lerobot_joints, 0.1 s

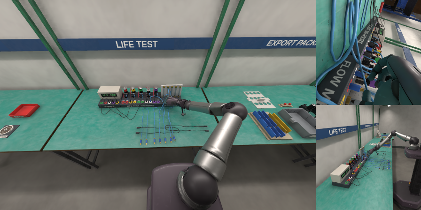R joints 40 78 45 78 -117 -34 -32, 729 39 81, 90 20 -39, -19 98 7, 11, tips 17 28 106, 17 65 108, 7 44 74, -10 40 66, -21 39 59. Torso joints 701. Base. Camera 23 150 786, 67 -2 -74, -3 -100 0
{"j1.pos": 40.3, "j2.pos": 77.7, "j3.pos": 45.0, "j4.pos": 78.5, "j5.pos": -116.9, "j6.pos": -34.2, "j7.pos": -32.3, "grip.pos": 12, "thumb_x.pos": 17.3, "thumb_y.pos": 28.1, "thumb_z.pos": 105.9, "index_x.pos": 17.5, "index_y.pos": 65.3, "index_z.pos": 107.9, "middle_x.pos": 6.7, "middle_y.pos": 43.8, "middle_z.pos": 74.0, "ring_x.pos": -9.8, "ring_y.pos": 40.4, "ring_z.pos": 66.1, "little_x.pos": -21.4, "little_y.pos": 39.5, "little_z.pos": 59.2, "t1.pos": 701.1, "forward.pos": 0.0, "left.pos": 0.0, "turn_left.pos": 0.0}

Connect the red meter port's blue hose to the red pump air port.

{"j1.pos": 46.4, "j2.pos": 74.1, "j3.pos": 48.3, "j4.pos": 89.0, "j5.pos": -114.5, "j6.pos": -30.9, "j7.pos": -37.2, "grip.pos": 13, "thumb_x.pos": 17.4, "thumb_y.pos": 28.0, "thumb_z.pos": 105.9, "index_x.pos": 17.4, "index_y.pos": 65.3, "index_z.pos": 108.0, "middle_x.pos": 6.6, "middle_y.pos": 44.0, "middle_z.pos": 73.2, "ring_x.pos": -9.8, "ring_y.pos": 40.1, "ring_z.pos": 65.9, "little_x.pos": -20.8, "little_y.pos": 39.4, "little_z.pos": 58.7, "t1.pos": 700.8, "forward.pos": -0.1, "left.pos": -0.1, "turn_left.pos": 0.0}
